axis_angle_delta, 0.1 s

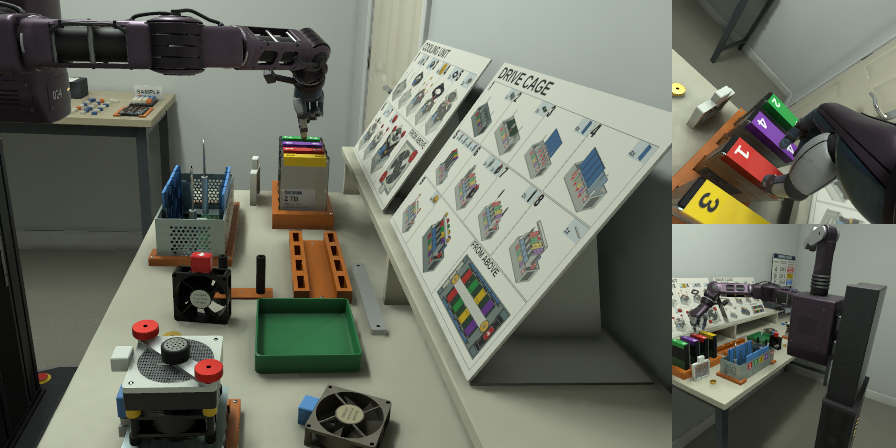R 599 38 189, 8 -1 -100, 1 100 -1, 21, tips 12 16 104, 13 63 105, 5 36 63, -8 34 56, -18 33 50. Base. Camera 524 -1162 458, 12 92 -37, 99 -11 6

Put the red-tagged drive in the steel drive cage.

position: -0.1 -0.4 0.1; rotation: 0.98 -0.21 -0.01 0.2; gripper: 2.1; thumb: 0.0 0.0 0.0; index: -0.1 0.0 -0.1; middle: 0.0 0.0 0.0; ring: 0.0 0.0 -0.1; little: 0.0 0.0 0.0
base: 0.0 0.0 0.0
